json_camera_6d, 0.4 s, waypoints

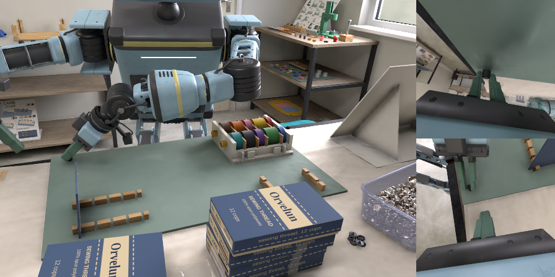R -445 18 784, 45 72 54, 34 41 -84, 0. L -362 39 873, -73 62 29, 3 45 -89, 17. Base. Camera 454, 2 -90 -44
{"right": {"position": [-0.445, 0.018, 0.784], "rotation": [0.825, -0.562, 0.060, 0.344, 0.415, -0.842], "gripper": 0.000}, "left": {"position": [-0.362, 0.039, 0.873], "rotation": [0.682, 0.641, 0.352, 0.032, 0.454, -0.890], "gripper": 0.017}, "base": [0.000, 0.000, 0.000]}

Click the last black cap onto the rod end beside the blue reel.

{"right": {"position": [-0.444, 0.018, 0.784], "rotation": [0.825, -0.562, 0.060, 0.344, 0.415, -0.842], "gripper": 0.000}, "left": {"position": [-0.346, 0.002, 0.857], "rotation": [0.616, 0.569, 0.545, 0.172, 0.578, -0.798], "gripper": 0.000}, "base": [0.000, 0.000, 0.000]}
